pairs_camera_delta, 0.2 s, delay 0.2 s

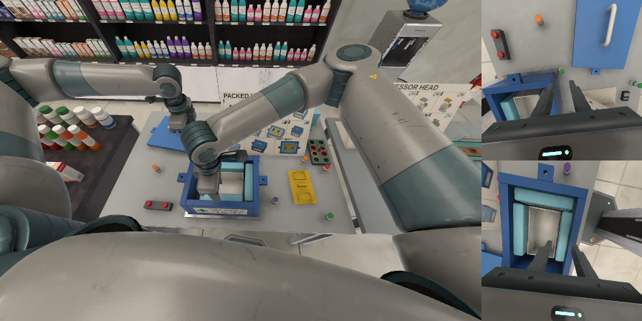R -79 101 549, 1 53 85, -2 85 -53, 52. L -200 -80 660, 0 53 85, 2 -85 53, 40. Base. Camera 695, 0 -53 -85

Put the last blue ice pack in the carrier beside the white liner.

R: position x=-1 y=-3 z=+5 rotation rx=-0.3 ry=+0.1 rz=+0.0 | L: position x=-2 y=-3 z=+7 rotation rx=-0.3 ry=+0.1 rz=-0.1 | base forward=+63 left=+24 turn_left=+6.6
